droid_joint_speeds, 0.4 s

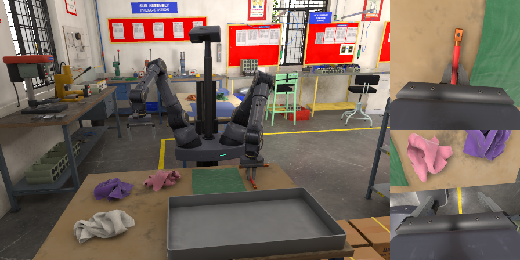R joints 21 -3 -2 107 -20 69 -17, 325 -398 214, 0 0 -100, 0 -100 0, 110. L joints -11 42 -5 104 -26 39 27, 458 152 13, 0 0 -100, -3 -100 0, 14. Torso joints 479. Base. Camera 1583 -213 665, -95 7 -32, 8 100 -3

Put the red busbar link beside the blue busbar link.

[0.00, 0.00, 0.00, 0.00, 0.00, 0.00, 0.00, 0.00, -0.01, -0.09, 0.02, 0.01, 0.02, 0.08, -0.02, 1.00, 0.000, 0.000, 0.000, 0.000]
